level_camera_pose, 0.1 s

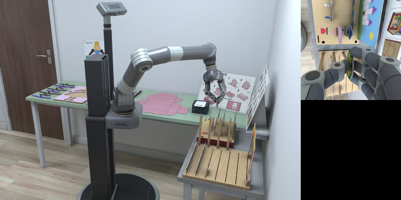R 393 559 1542, 25 96 -9, 91 -27 -32, 0, tips 0 -12 175, 30 7 178, 0 10 178, -30 7 178. Base. Camera 858, 0 35 94, 100 0 0
R598640635525596491591473468000t500500500i500500500m500500500r500500500 B500500500

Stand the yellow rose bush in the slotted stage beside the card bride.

R599644648529595490590469469000t500513494i500492497m500492496r500494498
